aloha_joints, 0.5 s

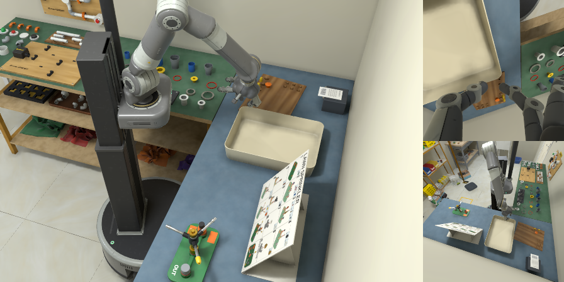R joints 42 24 44 125 1 42 -161, 493 88 201, 3 40 -92, -78 59 23, 23, tips 0 -24 176, 30 122 159, 0 22 178, -30 123 158. Torso joints 827. Base. Camera 337 -1371 1413, 0 70 -71, 100 -1 0
[0.737, 0.426, 0.774, 2.185, 0.009, 0.726, -2.814, 0.15, 0.000, -0.024, 0.176, 0.030, 0.122, 0.159, 0.000, 0.022, 0.178, -0.030, 0.123, 0.158, 0.827, 0.000, 0.000, 0.000]

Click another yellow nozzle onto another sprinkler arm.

[0.587, 0.775, 1.000, 1.986, -0.471, 0.685, -2.709, 0.15, 0.000, -0.024, 0.176, 0.030, 0.125, 0.157, 0.000, 0.022, 0.178, -0.030, 0.125, 0.157, 0.828, 0.000, 0.000, 0.000]
